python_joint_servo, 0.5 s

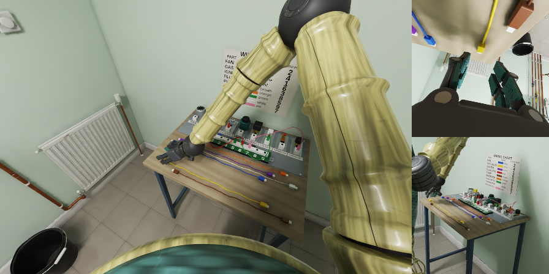R joints 123 -1 35 117 -18 23 147, 633 217 71, 32 67 -67, -90 43 0, 52. Torso joints 682. Base. Camera 132 3 685, 72 2 -69, 3 -100 0
arm.servo_j([2.143, -0.022, 0.614, 2.040, -0.312, 0.403, 2.572])
arm.gripper.move(0.052)
torso.move(0.682)
base.move(0.000, 0.000, 0.000)

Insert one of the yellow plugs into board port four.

arm.servo_j([2.036, 0.062, 0.642, 2.047, -0.417, 0.540, 2.530])
arm.gripper.move(0.041)
